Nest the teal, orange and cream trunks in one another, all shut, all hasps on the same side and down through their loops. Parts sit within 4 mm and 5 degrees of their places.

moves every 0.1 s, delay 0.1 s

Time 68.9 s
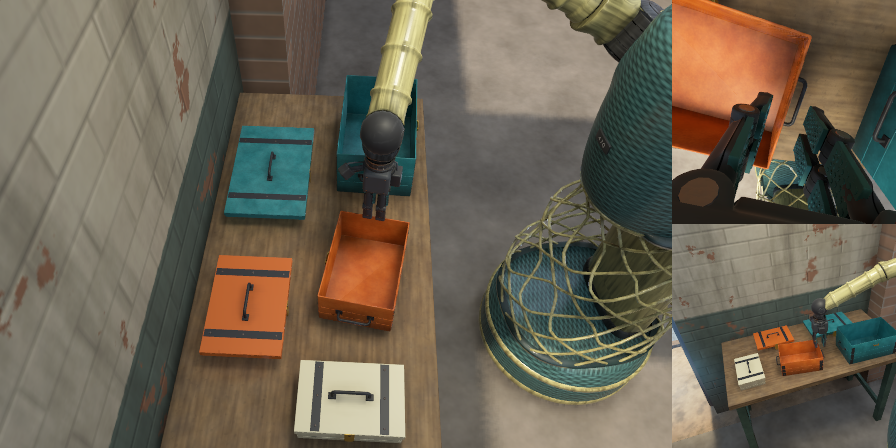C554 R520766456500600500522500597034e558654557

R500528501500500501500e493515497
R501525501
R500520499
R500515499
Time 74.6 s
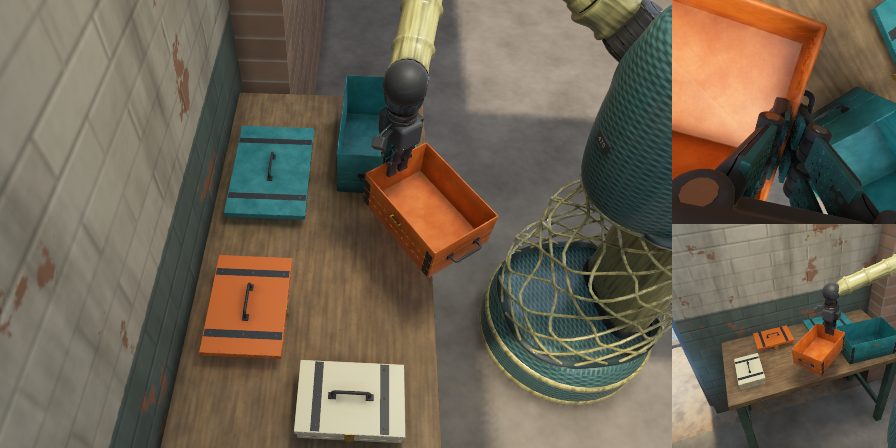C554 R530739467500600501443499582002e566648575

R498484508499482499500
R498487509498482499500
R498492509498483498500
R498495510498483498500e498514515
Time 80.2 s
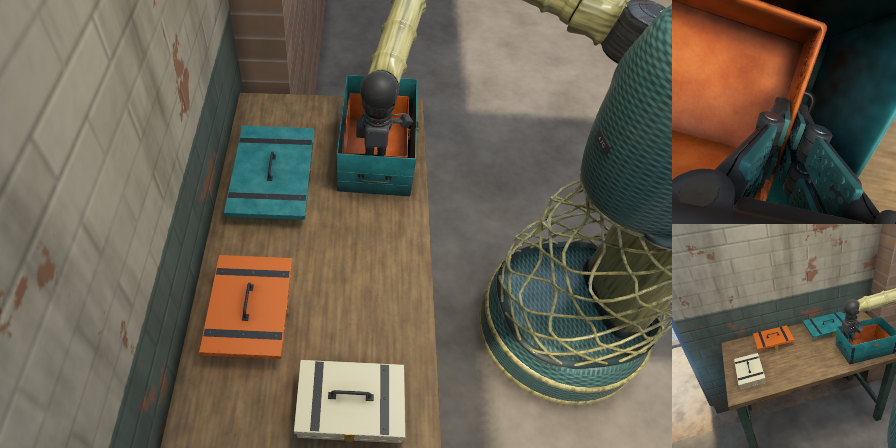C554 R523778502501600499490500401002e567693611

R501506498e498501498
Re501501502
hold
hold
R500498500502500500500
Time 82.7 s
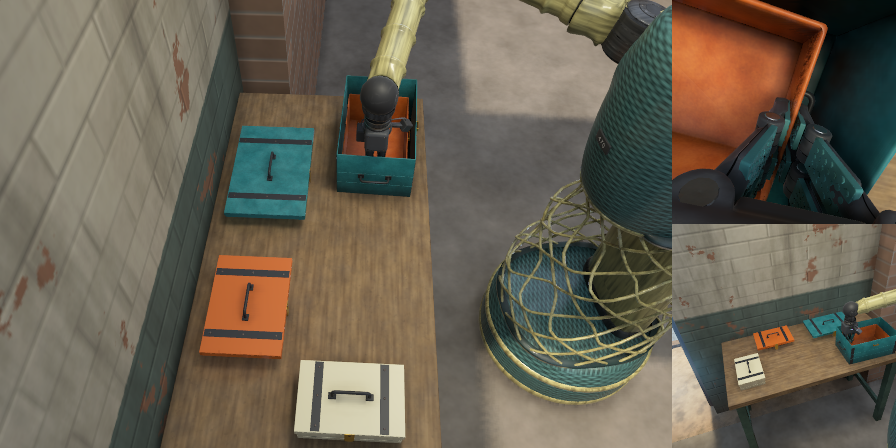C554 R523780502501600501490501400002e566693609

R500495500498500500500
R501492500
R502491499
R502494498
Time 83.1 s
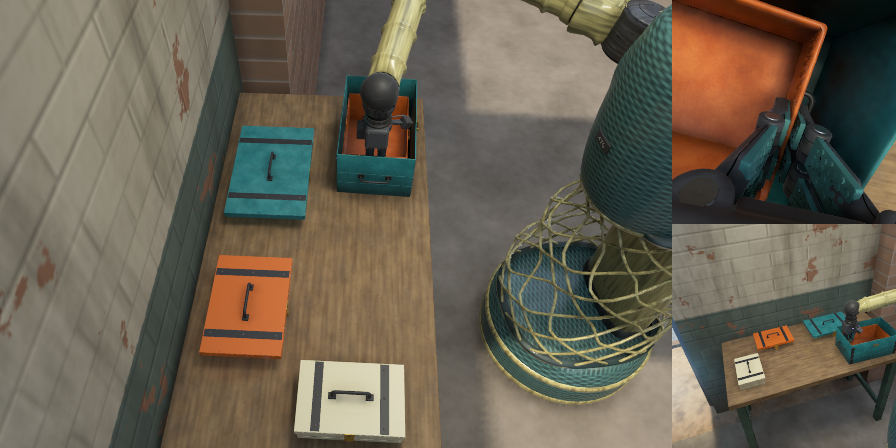C554 R523778502501600499490499400002e567693610

R501497499
R501501500
R500504500
R500506499
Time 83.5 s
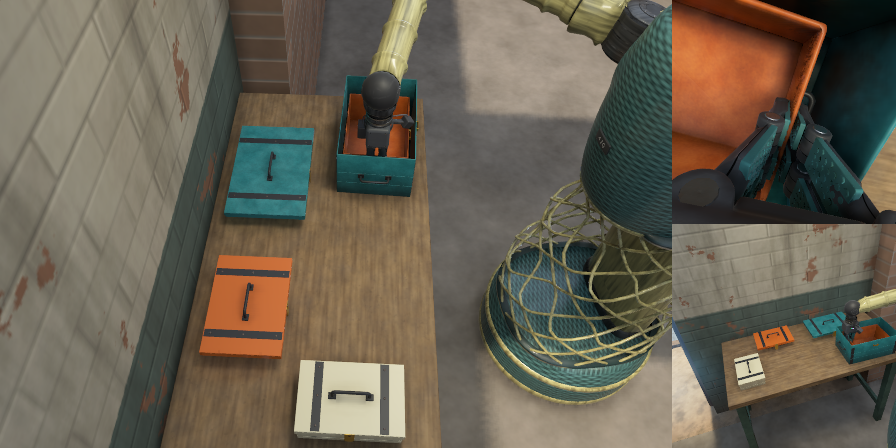C554 R524778502501600499490499400002e567693611

R500506499
hold
R501502500
hold
hold
R500500500
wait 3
R500500500500500500510
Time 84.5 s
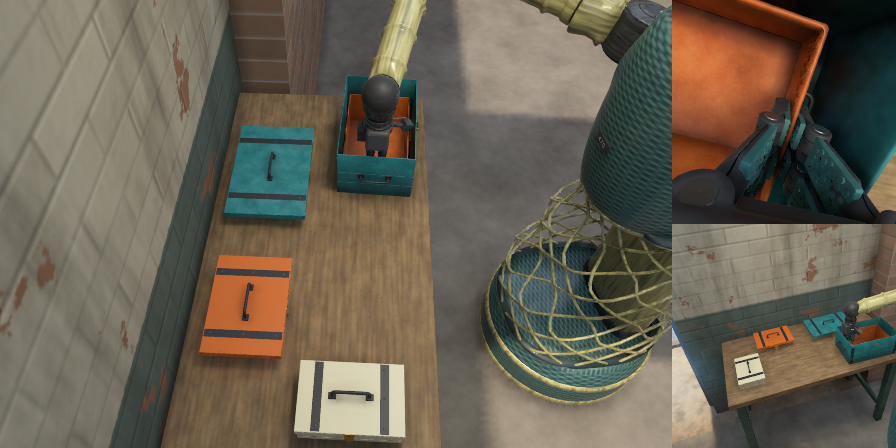C554 R524780502501600500490500400002e567693610

R500500500500500500503
hold
hold
hold
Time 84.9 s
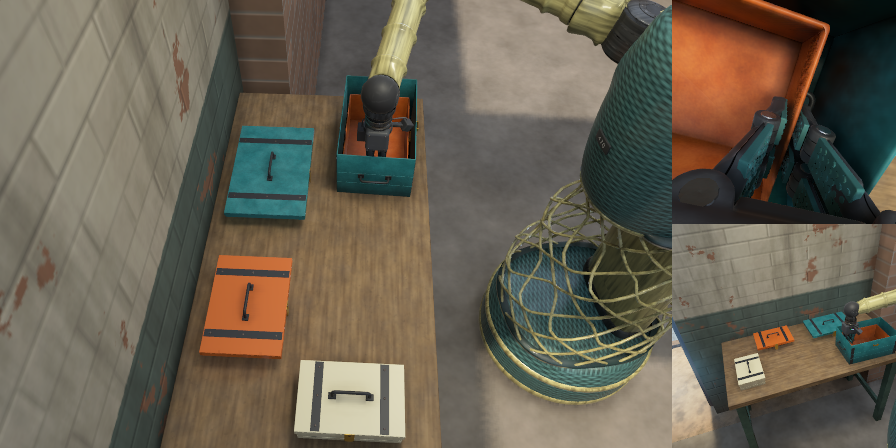C554 R524780502501600499490500401008e567693610

hold
R501490500
R501480500
R500473500
R499471500
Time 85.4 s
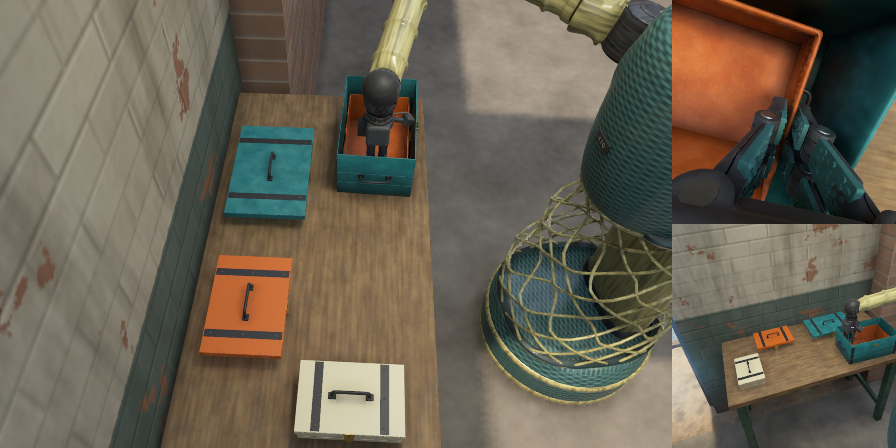C554 R524774502501600499490499401008e567691611

R499471500
R500471500
R500471500
R499470498e502491500
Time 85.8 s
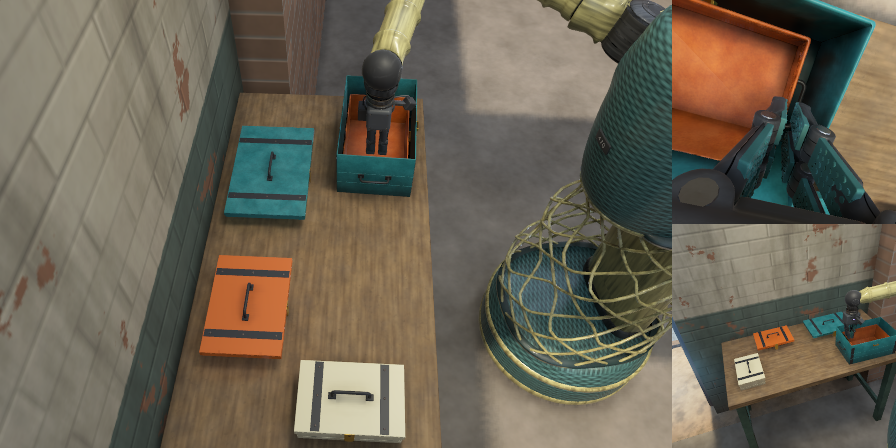C554 R523762502501600499490499400008e569685611

R499472492499504500500
R498476486498509499500
R498486478496513499500
R497497472495516499500
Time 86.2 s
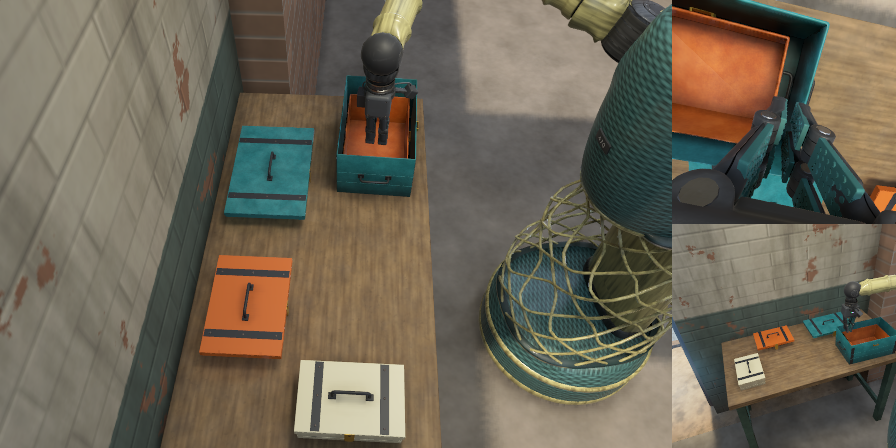C554 R522750498501600497481497402008e569681610

R497502470495518499500
R497502469495519500500
R498501469494518500500
R497501469494518500500
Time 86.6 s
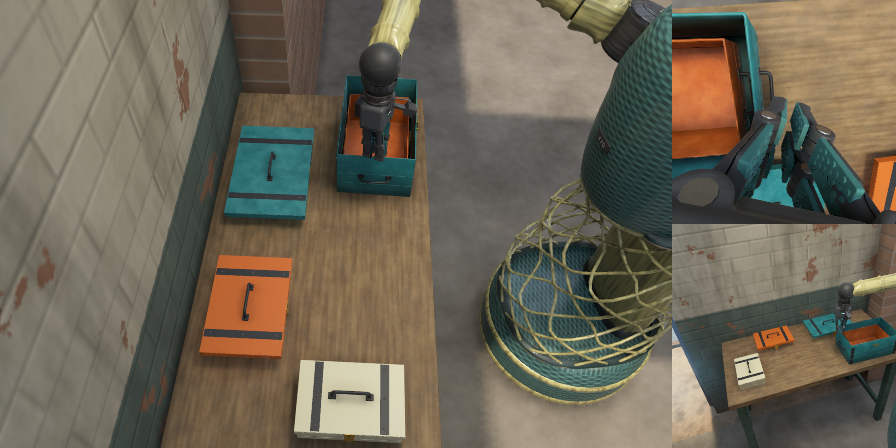C554 R521751485500599489455490411008e565680603

R496501470494518500500
R497502470494518500500
R497501470494519500500e492503484
R497501469494519500500
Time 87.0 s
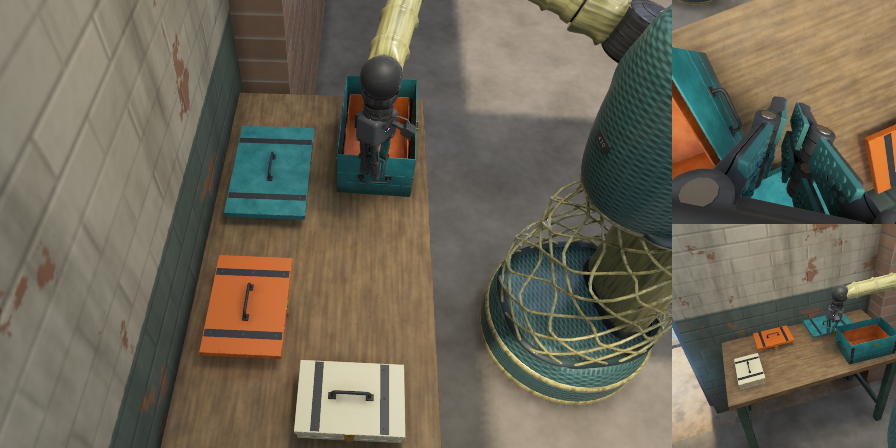C554 R519751472496598482433484428008e561679595

R497502470494518499500
R497502470494518499500
R497501469494518499500
R498501469495518499500
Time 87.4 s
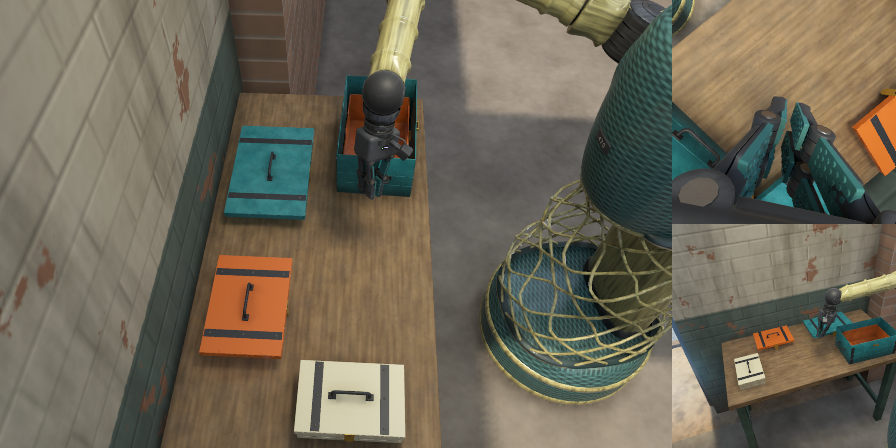C554 R517752458492597475415480451008e557680587

R497502469495518498500
R497502470495518498500
R497503470495518497500
R497502469495518497500
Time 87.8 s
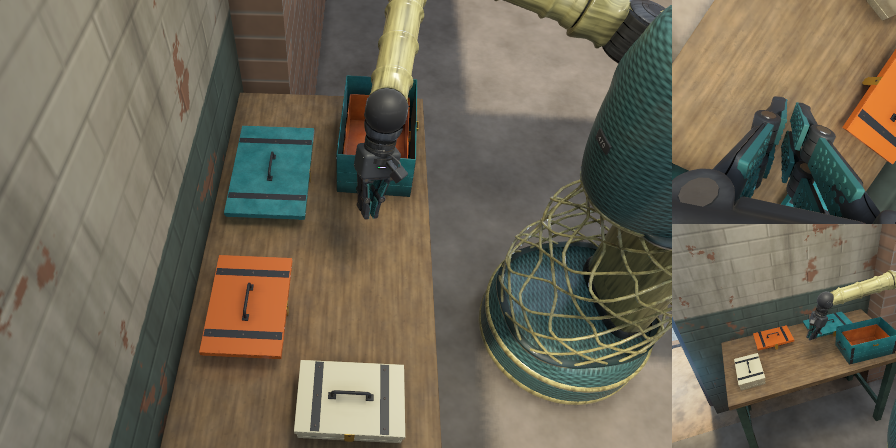C554 R515753445487595472404481478008e554679577

R497502469496519496500
R498502469496518496500
R497502469496518496500e495502474
R497503470496518496500e495504474
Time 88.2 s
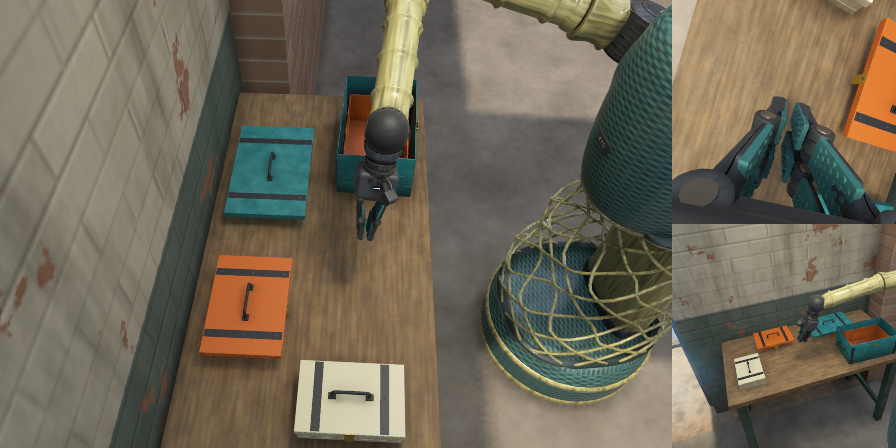C554 R513754432485594470401486506008e551678565

R497503470496518495500
R497503470496518494500
R498503469496517494500
R498503470496517494500
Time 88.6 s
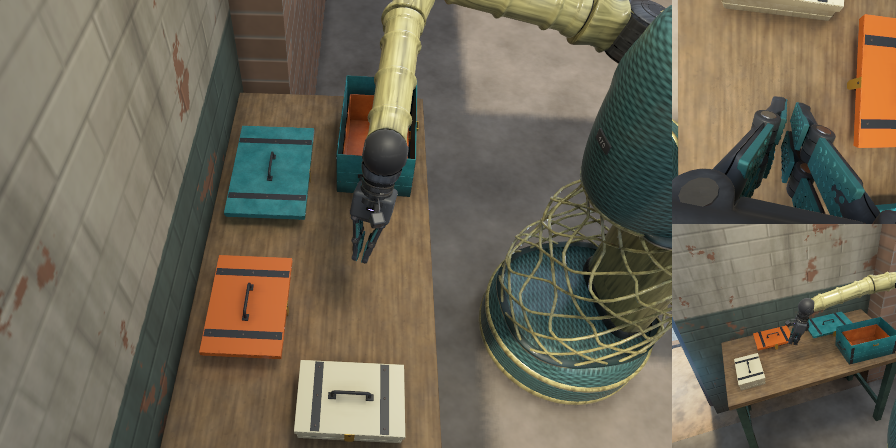C554 R512756418485594469406496533008e549679553

R498503470496517493500
R497503470496517493500
R497504470496517493500
R497503470496517493500
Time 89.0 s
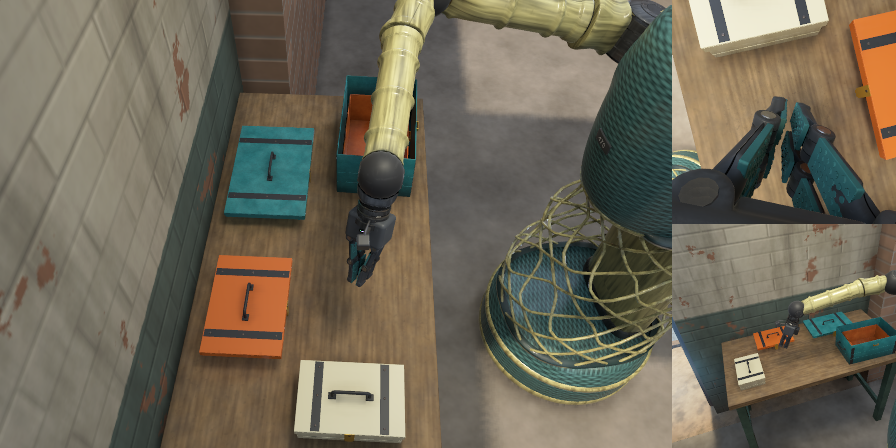C554 R510757405486593467418508557008e548681540

R498503471496517492500
R498504471496516491500
R497504471495516491500
R497503471495516492500
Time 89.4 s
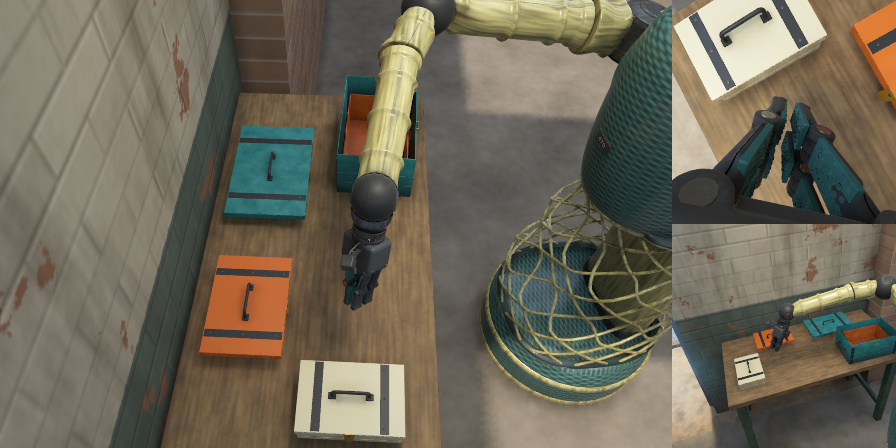C554 R508759392490593465436521574008e547685528

R498503471496516491500
R498504470496516491500
R497504470496517491500
R497504471496517491500
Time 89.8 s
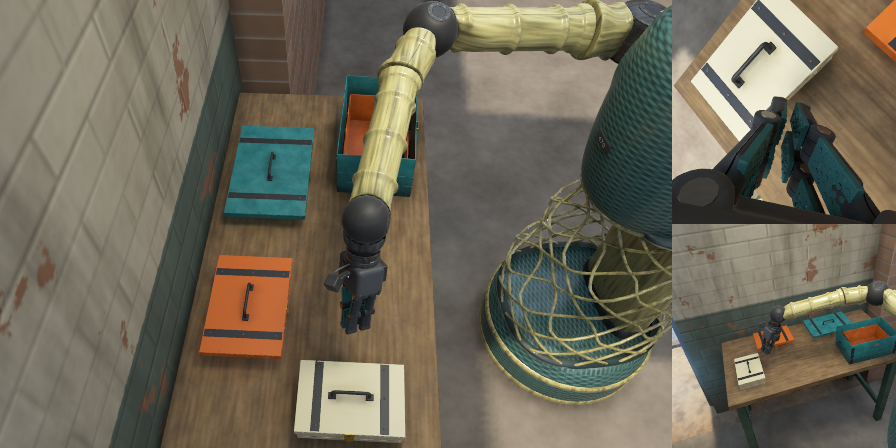C554 R507761379494592461460534585008e548690516

R498504471496516491500
R498504471496516492500
R498503472496516492500
R498503474496514492500
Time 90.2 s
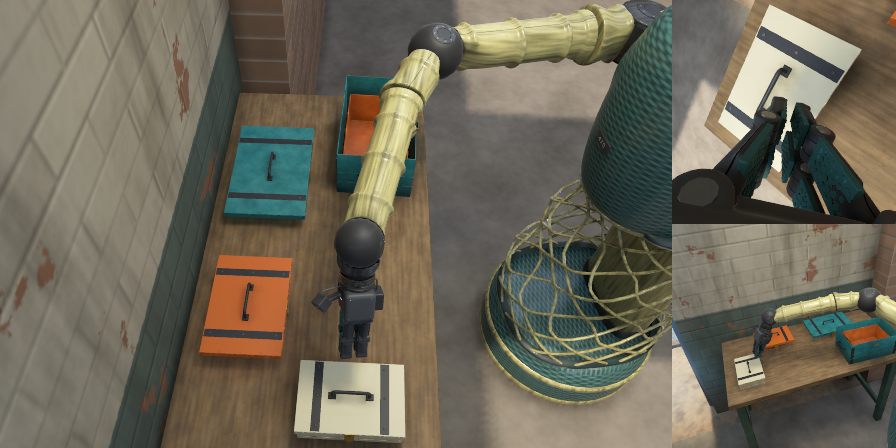C554 R505762367496590457488542590008e550694504

R498503480496511494500
R499502486497508496500
R499500494
hold
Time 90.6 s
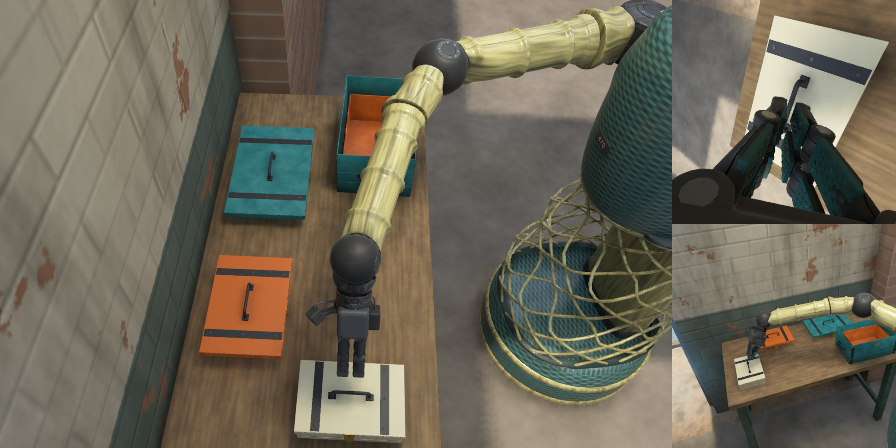C554 R504763359497588453505547588008e553698496

hold
hold
R501508497500500500516
R501516495
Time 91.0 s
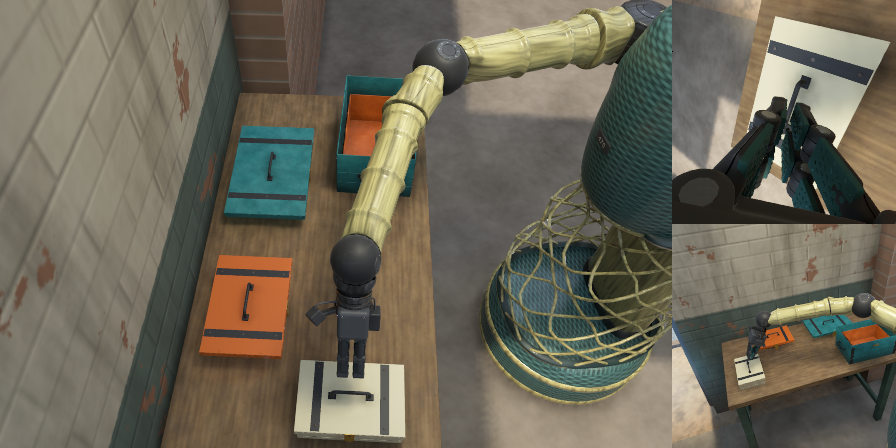C554 R504764359497588453505547588008e553698495

R501522493
R501523493
R501522492
R501519492
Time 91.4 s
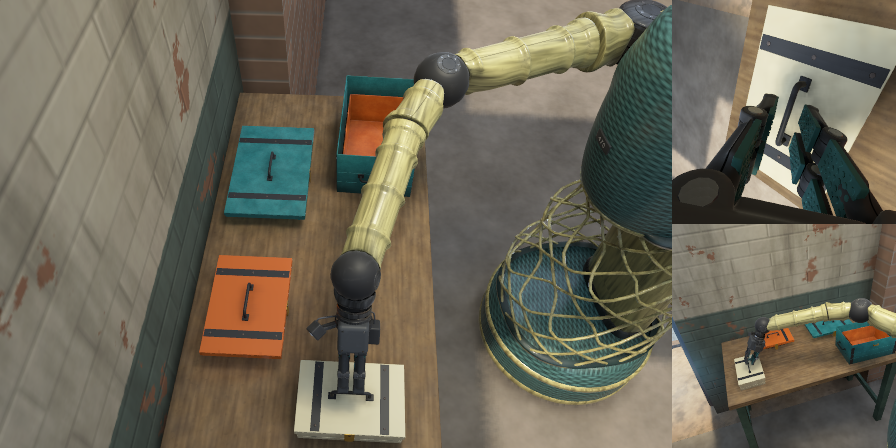C554 R504773356497588453505547588024e553704492

R501515493
R500511495
R500506497
hold
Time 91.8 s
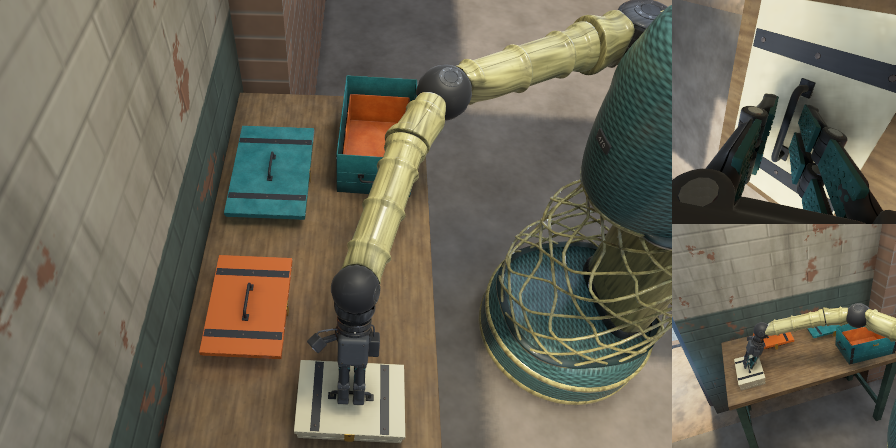C554 R504779353497588453505547588024e555709488

R500499500
hold
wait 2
R500499500500500500476
hold
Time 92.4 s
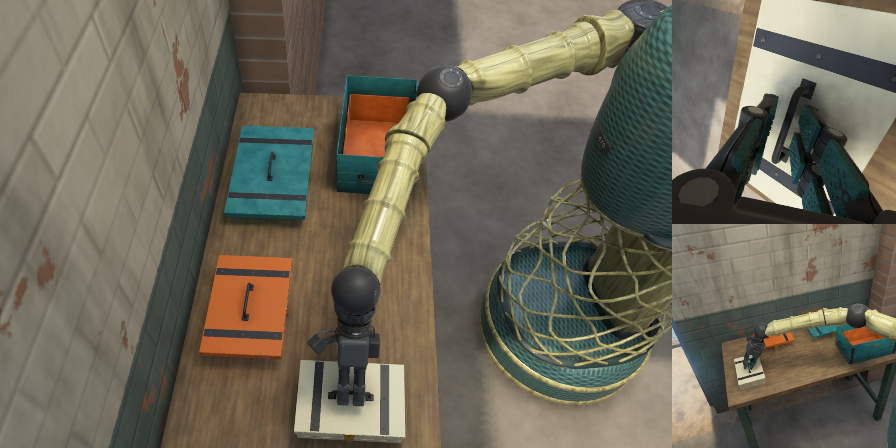C554 R504779353497588453505547588024e555709488

hold
hold
hold
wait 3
R500489500
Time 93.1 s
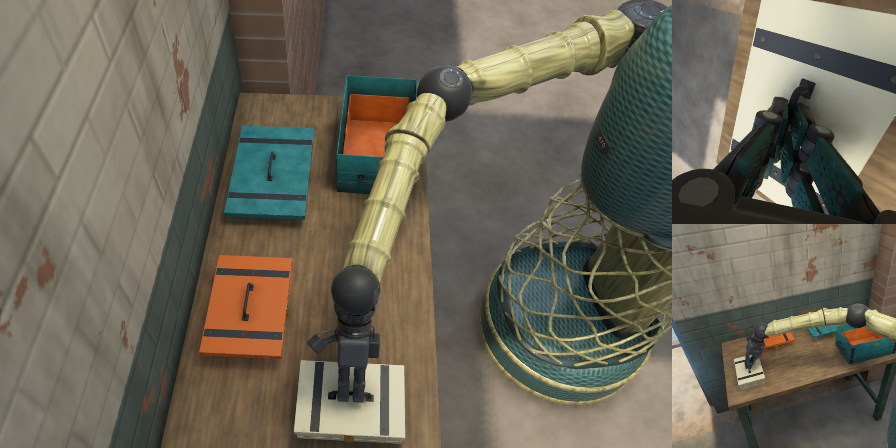C554 R504779353497588453505547588006e555709487

R501478503
R502470515500497500500
R503468529500493500500
R502470541499491500500
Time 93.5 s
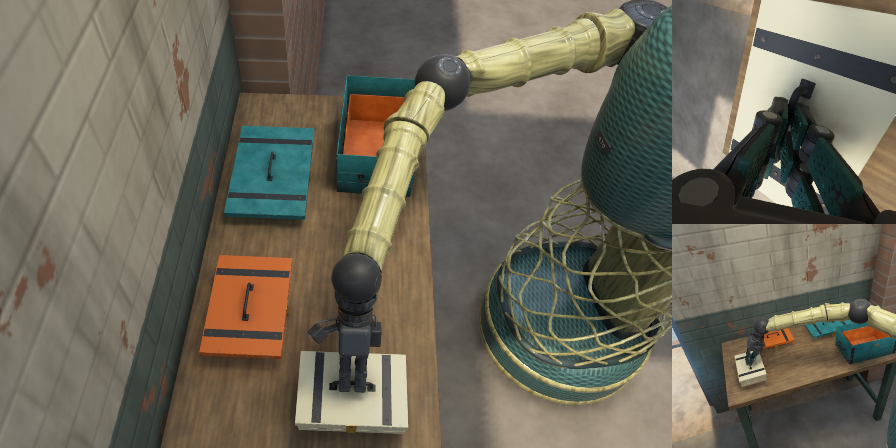C554 R505771357498589454502547588006e554704491

R504475547500489500500
R504478550500489500500
R504478550500489499500
R504478550500488499500
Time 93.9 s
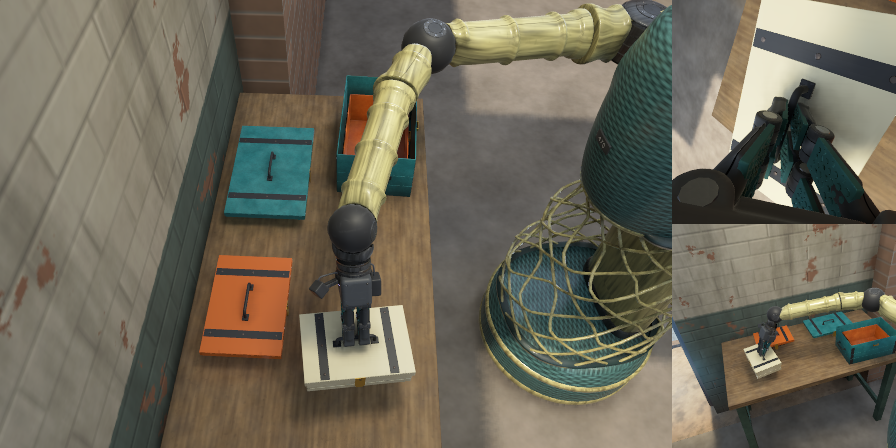C554 R507761377505588453488547588006e548698512

R504478549500488499500
R505478549500489500500
R505479550500489500500
R504480551500488499500
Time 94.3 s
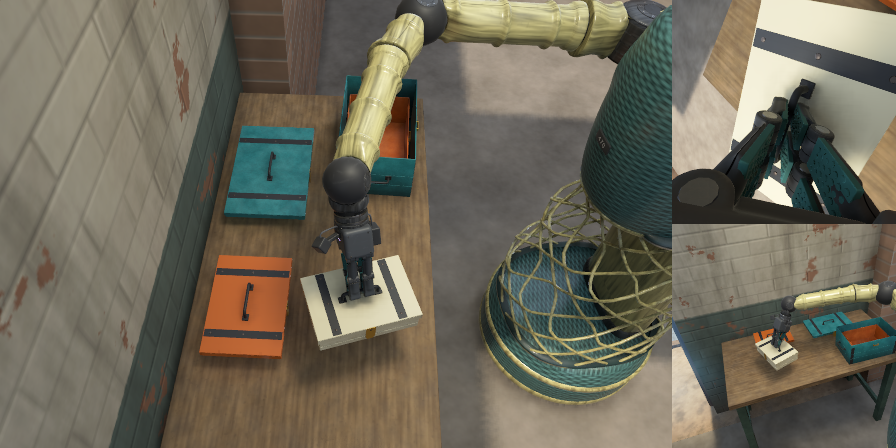C554 R510752398512588455474547584006e545694533

R504481551500488499500
R504483551500488500500
R505484552500487500500
R505486552500487499500
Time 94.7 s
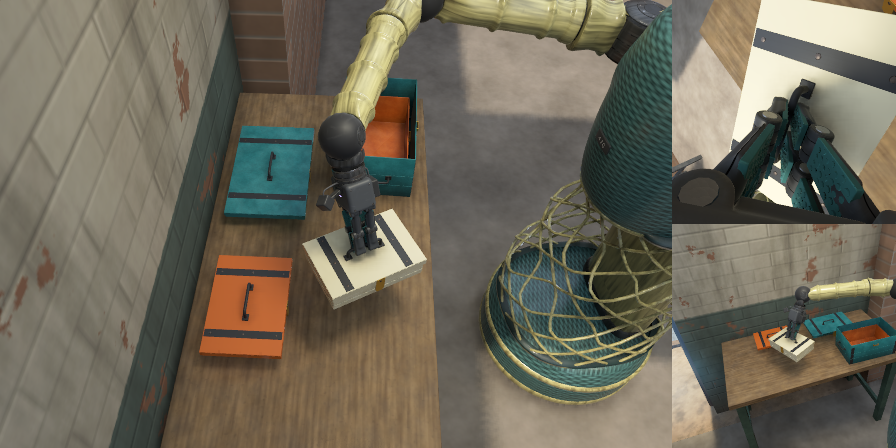C554 R512745420521588458459547578006e546693553

R504488552500487499500
R504490553500487500500
R505490553500487500500
R505491553501486499500e509505536
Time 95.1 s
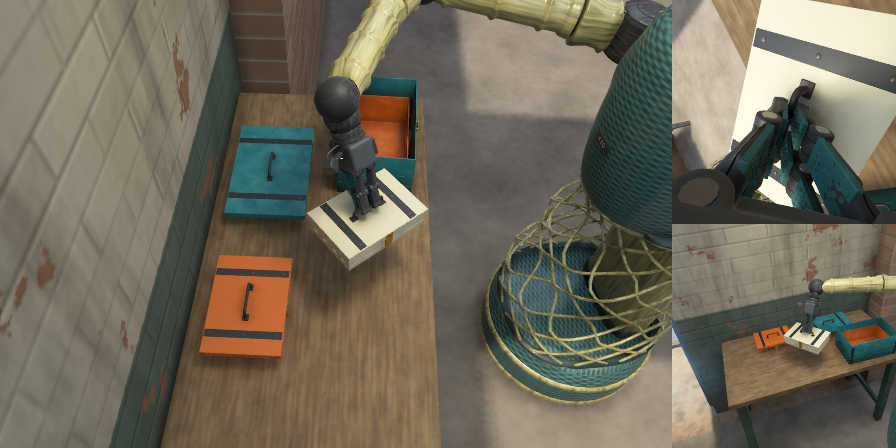C554 R514741440527588462447547570006e549693571

R504493553501486499500
R504496553500486500500
R505497554500486500500
R506498554500486499500
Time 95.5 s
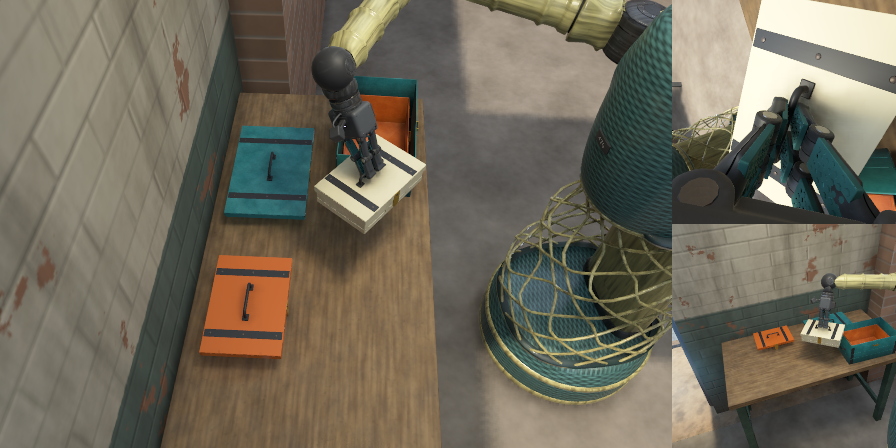C554 R517738466535588469432547556006e554694586

R505499554500486499500
R504500553500485500500e514506531
R504499554500485500500e514506529
R505500554501485499500e516505530
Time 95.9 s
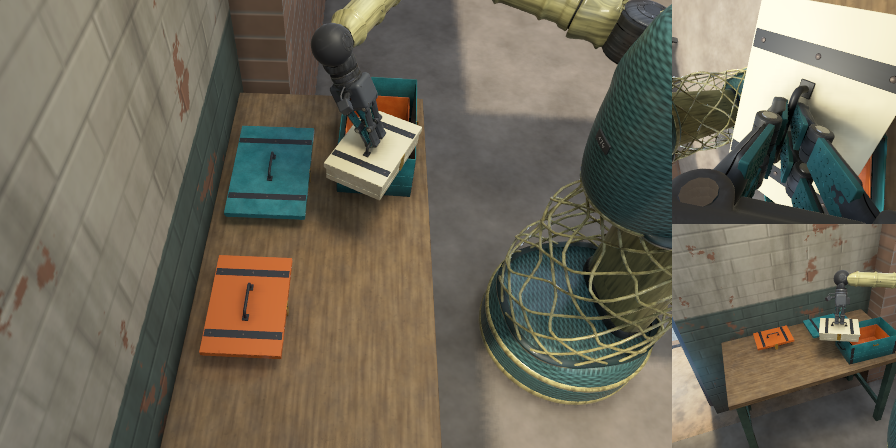C554 R520738489541588477421547540006e561696601

R505499553501486499500
R505499553500486500500
R504499553500486500500e519495528
R504500549501487500500e519488525
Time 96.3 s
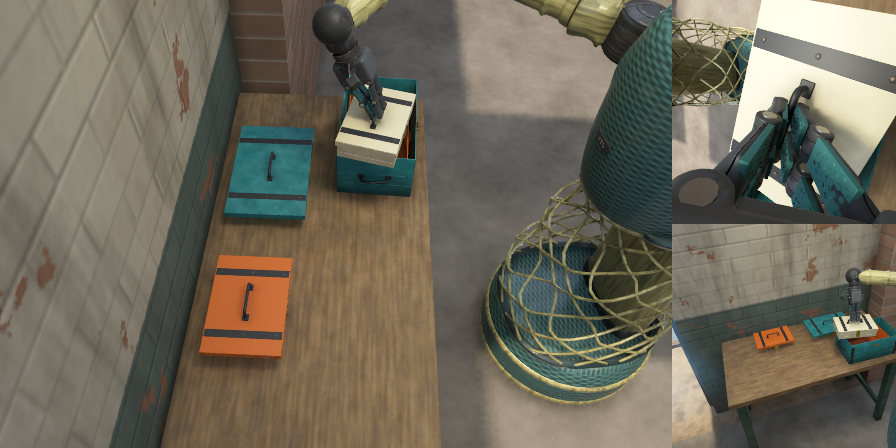C554 R522739512545588487415547523006e568698613

R504499542501488499500e517484520
R503498531500491499500e514481514
R502498521500494500500e510481508
R501498511
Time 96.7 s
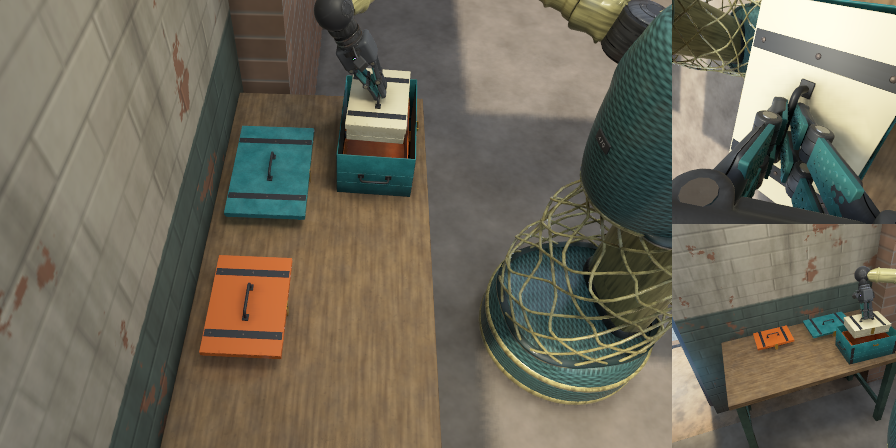C554 R524739529547588494413548510006e576692622

R500498503
hold
hold
R501498499500499500500
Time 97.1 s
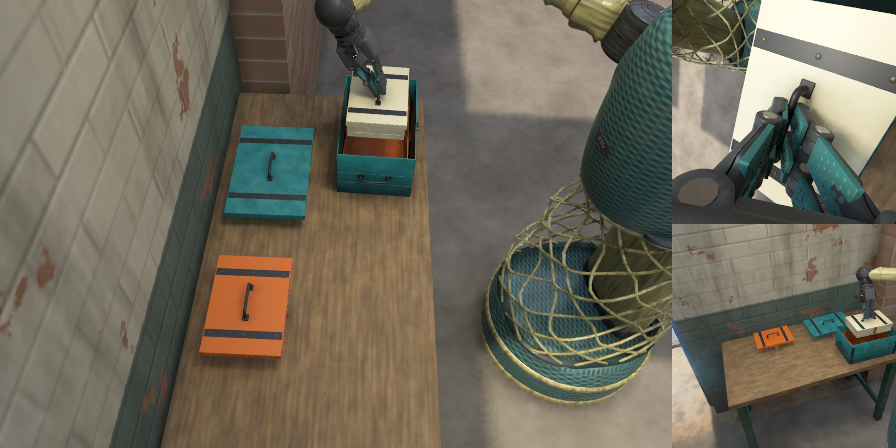C554 R524739531547588495412547509006e577689623

hold
R500504499
R500514500
R501523500
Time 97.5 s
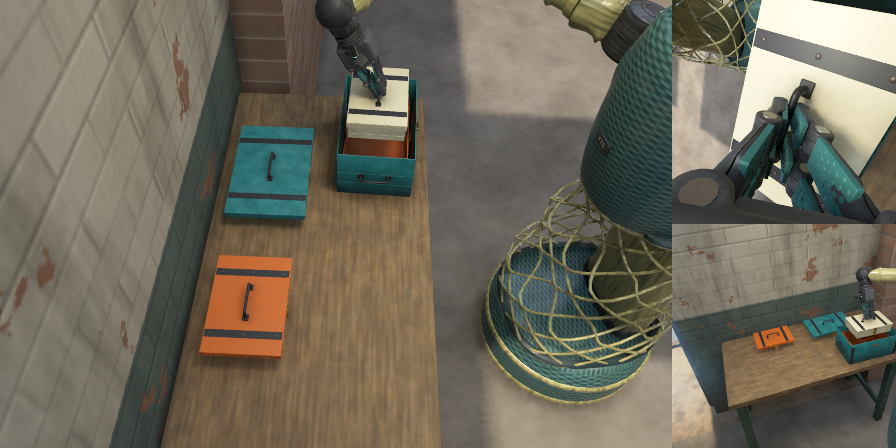C554 R524741531547588495412547508006e577689623

R500529499500500499500
R500532499
R500533499
R500531500
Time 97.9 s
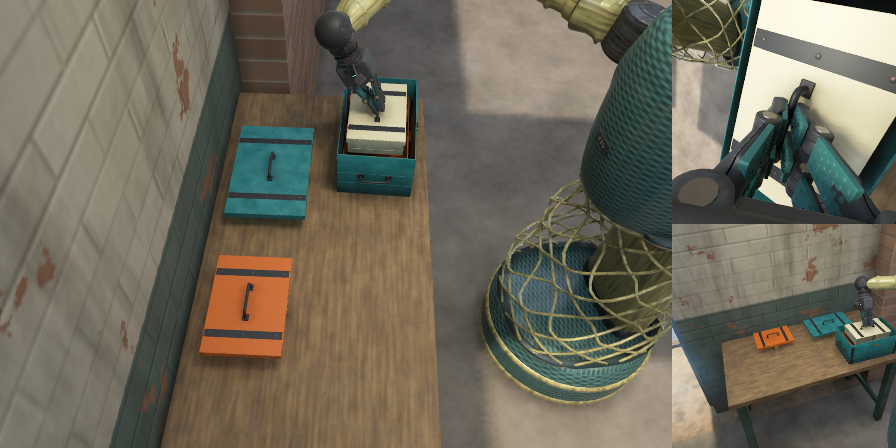C554 R524755531548588495413548508006e576694623

R501532500
R500531500e499515501
R500528499
R500522499
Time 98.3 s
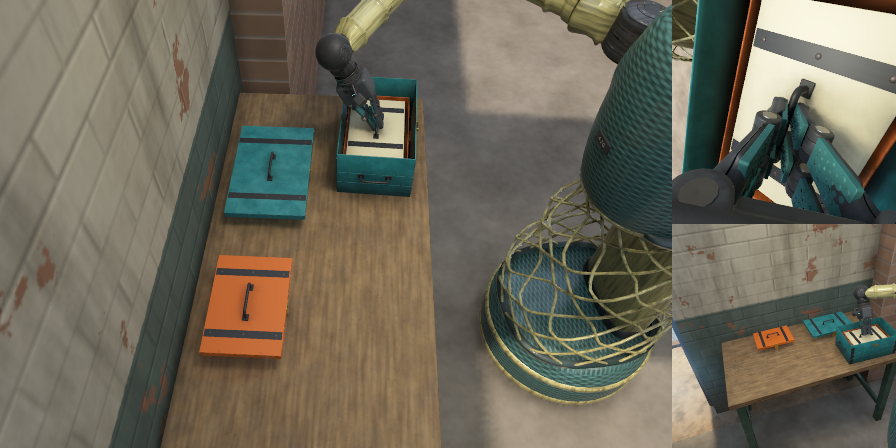C554 R524769531548588495413548508006e575700623

R501515499
R501509500
R501508500
R500506500
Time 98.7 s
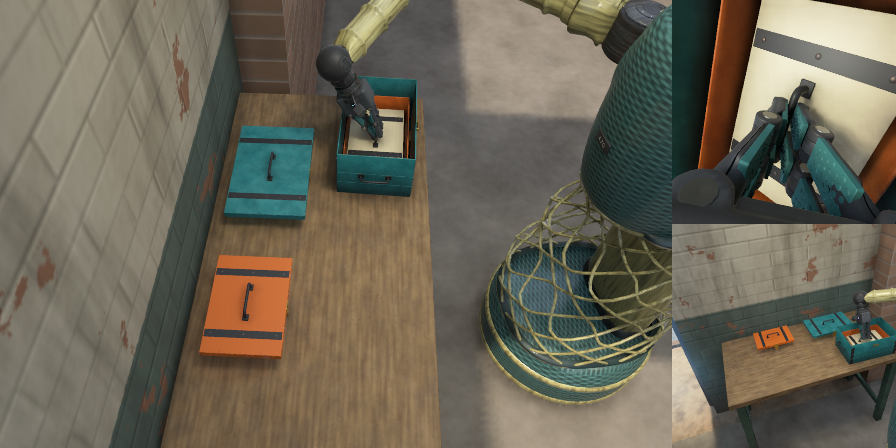C554 R525776531548588495413548508006e575703622

hold
hold
R500498500
hold
hold
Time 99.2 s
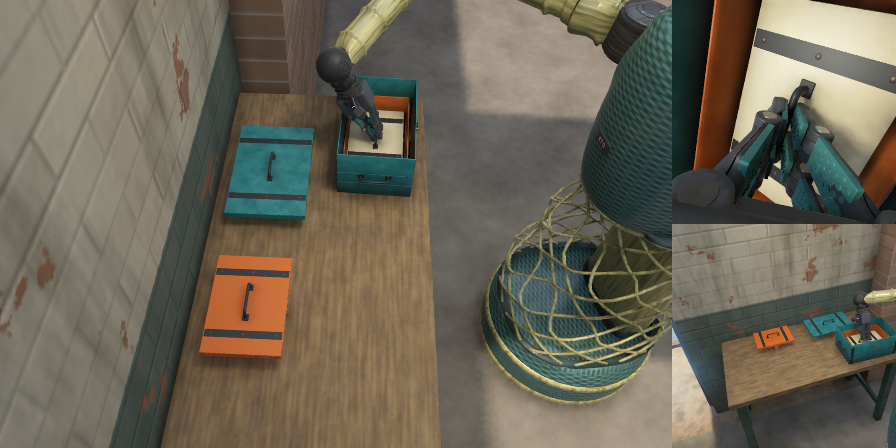C554 R524777531548588495413548508006e574704622

hold
R501500499500500500514
hold
hold
hold
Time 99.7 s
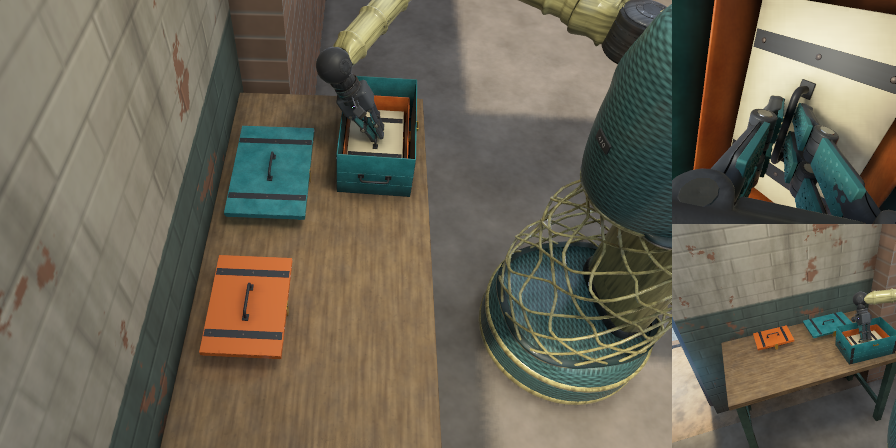C554 R525777531548588495413548508019e575704622

hold
hold
R496491500
R493481501
R494469500
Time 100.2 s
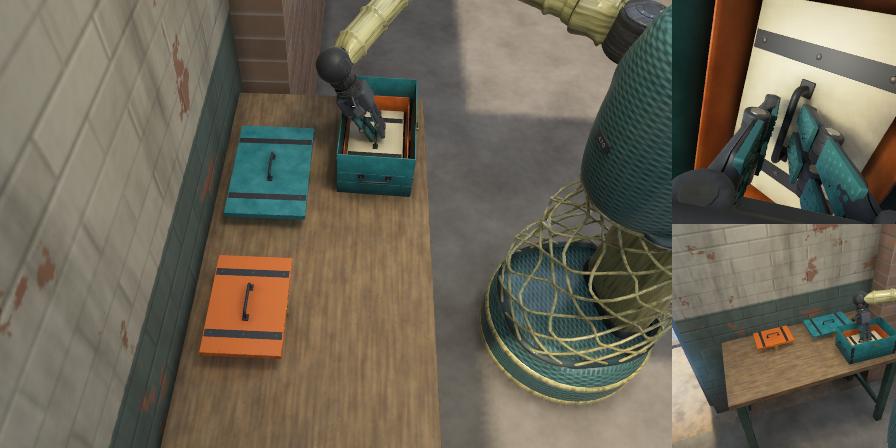C554 R524776531548588495413548508020e574703622

R497461500
R498456498500500501500
R498457494499500503500
R492468483498500509500e500488498
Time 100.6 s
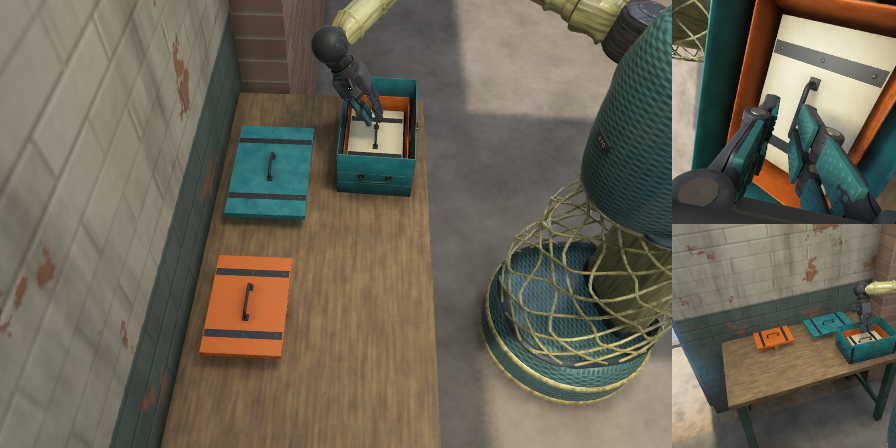C554 R522761531547588495412547508020e575696622

R487480472497501514500
R485490466496501517500
R484495466496501518500
R484496466496501519500
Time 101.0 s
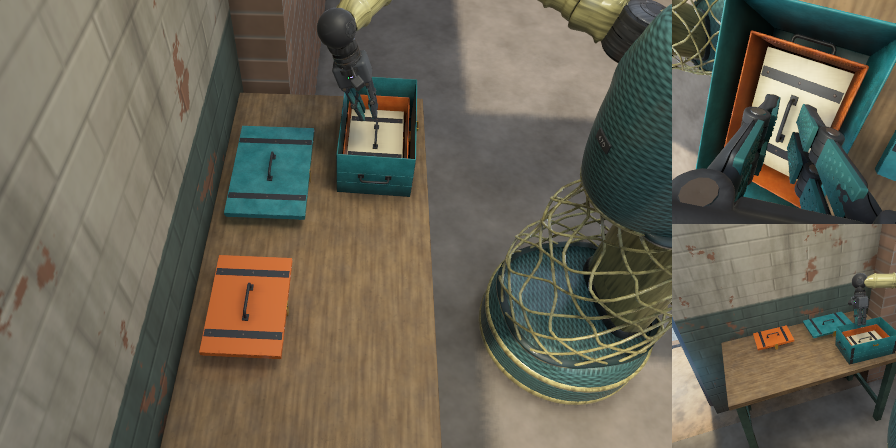C554 R518751523533594492406534507020e574691620

R483497465496501519500
R483498464496502519500
R483498463495502519500e493499489
R482498461496501519500e491499486
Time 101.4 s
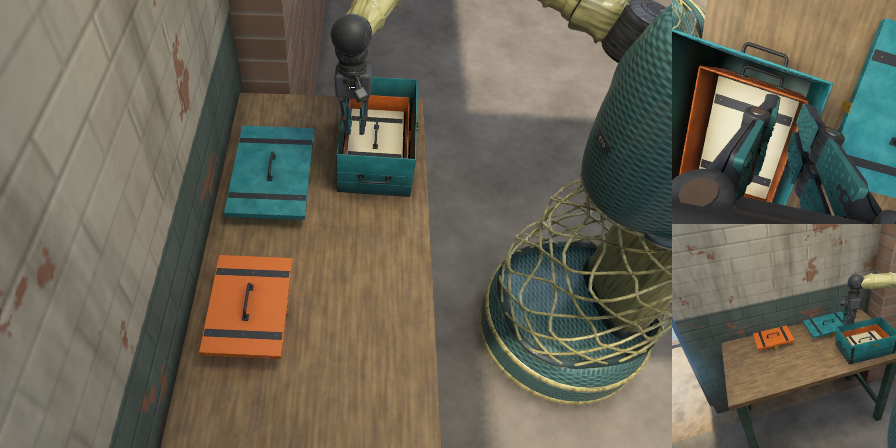C554 R509749506503599486400504508020e571688615

R480499458497501519500e487497479
R478500454497501519500e485496474
R478502451497501519500e483497469
R477503450498501518500e481498463
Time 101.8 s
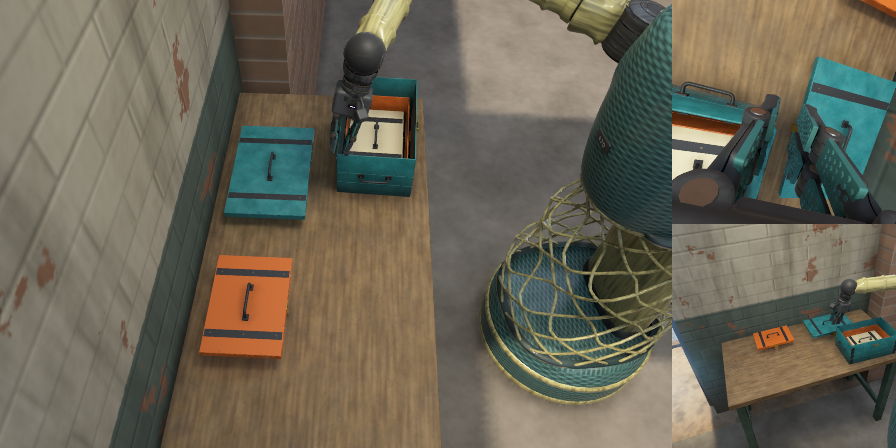C554 R499749488475595483403477510020e565687606

R477504450499501517500e481498460
R477506449500501516500e481500456
R477506450501501514500e481502451
R478507450502501512500e483502450
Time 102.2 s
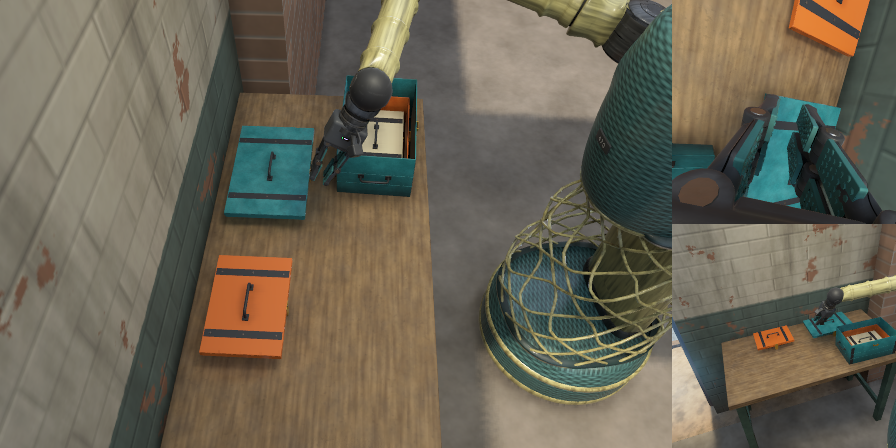C554 R489751467453587483412454511020e557686589

R478509451502501511500e484505446
R478510451503502509500
R478510451504502508500
R479511451504501507500
